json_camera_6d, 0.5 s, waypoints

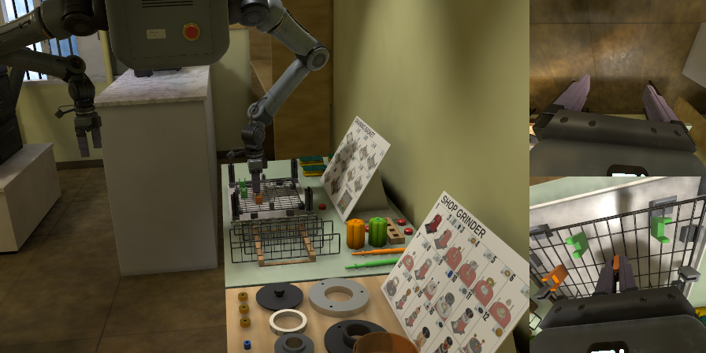R -32 43 1930, 5 94 34, -10 -33 94, 12. L -607 -96 1795, 5 94 34, 10 -34 94, 94. Base. Camera 742, -4 -94 -34
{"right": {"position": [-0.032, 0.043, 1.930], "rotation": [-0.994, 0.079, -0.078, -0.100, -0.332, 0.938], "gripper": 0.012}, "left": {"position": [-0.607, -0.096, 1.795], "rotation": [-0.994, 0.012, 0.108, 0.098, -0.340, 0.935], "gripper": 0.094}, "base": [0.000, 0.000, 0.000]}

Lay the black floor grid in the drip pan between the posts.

{"right": {"position": [-0.032, 0.049, 1.932], "rotation": [-0.995, 0.073, -0.071, -0.092, -0.334, 0.938], "gripper": 0.000}, "left": {"position": [-0.607, -0.096, 1.795], "rotation": [-0.994, 0.012, 0.108, 0.097, -0.340, 0.935], "gripper": 0.094}, "base": [0.000, 0.000, 0.000]}
